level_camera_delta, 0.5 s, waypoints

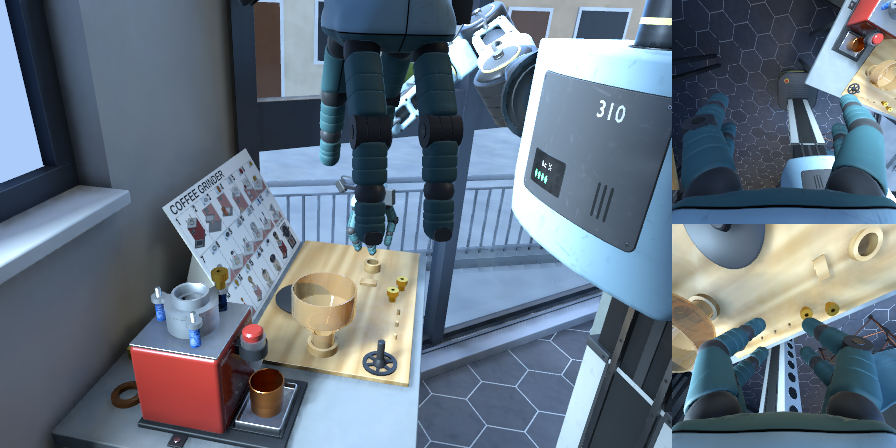R 91 450 897, 8 99 -7, 64 0 77, 37, tips 19 -27 131, 19 26 131, -19 27 131, -19 -26 131. L 28 99 292, 0 100 0, -17 0 99, 112, tips 19 66 131, 19 -66 131, -19 -66 131, -19 66 131. Base. Camera 605, 1 42 91, 100 -3 0

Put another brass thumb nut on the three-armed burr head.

R590580565500387500501t500500500i500500500m500500500r500500500 L500500500500500500500
